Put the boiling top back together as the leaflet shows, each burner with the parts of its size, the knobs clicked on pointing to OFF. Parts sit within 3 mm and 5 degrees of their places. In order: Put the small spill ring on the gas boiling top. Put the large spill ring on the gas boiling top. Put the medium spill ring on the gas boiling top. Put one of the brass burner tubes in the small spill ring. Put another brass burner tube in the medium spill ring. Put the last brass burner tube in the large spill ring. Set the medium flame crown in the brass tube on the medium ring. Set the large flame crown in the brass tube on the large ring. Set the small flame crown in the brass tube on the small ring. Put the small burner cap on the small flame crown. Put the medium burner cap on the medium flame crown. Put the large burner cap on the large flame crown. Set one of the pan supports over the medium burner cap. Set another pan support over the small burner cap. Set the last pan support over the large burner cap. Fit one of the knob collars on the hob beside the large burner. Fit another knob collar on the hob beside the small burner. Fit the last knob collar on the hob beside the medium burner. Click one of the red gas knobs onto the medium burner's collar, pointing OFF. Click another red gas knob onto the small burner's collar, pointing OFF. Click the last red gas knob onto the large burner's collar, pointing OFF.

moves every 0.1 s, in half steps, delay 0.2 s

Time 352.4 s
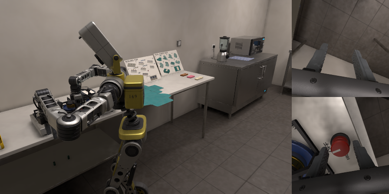C522 R379656579500600500546500411050e399602648 L380641471500600500580500440050e427598417

R506436540500508500500
R510444566500512500500e552468548
R513454586500514498500
R515462594500516498500
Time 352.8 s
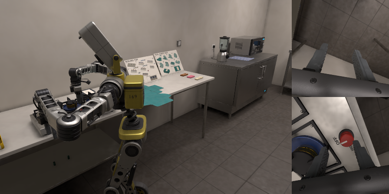C522 R380642585500600500542500409050e402597652 L380641471500600500580500440050e427598417

R515464594500518500500
R515466592502518500500
R514470582502516498500
R510474570502512498500
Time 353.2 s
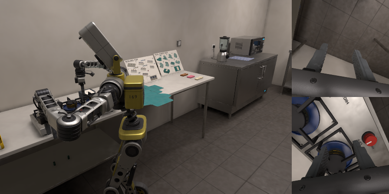C522 R384632608500600500529500404050e424593667 L380641471500600500580500440050e427599417

R508482550502508500500
R504488532500506500500
R502494516
hold
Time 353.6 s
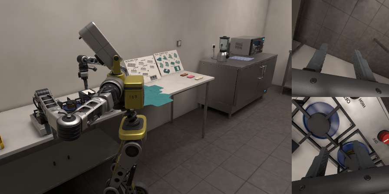C522 R385628620500600500522500402050e433593670 L380641471500600500580500440050e427599417

hold
hold
hold
hold
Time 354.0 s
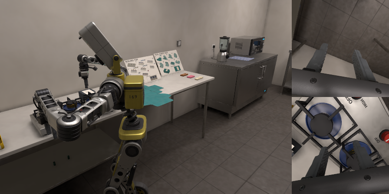C522 R385628621500600500522500402050e434593670 L380641471500600500580500440050e427599417

hold
hold
hold
hold
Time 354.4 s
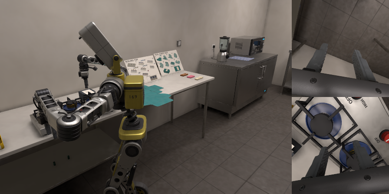C522 R385628621500600500522500402050e434593670 L380641471500600500580500440050e427599417

done
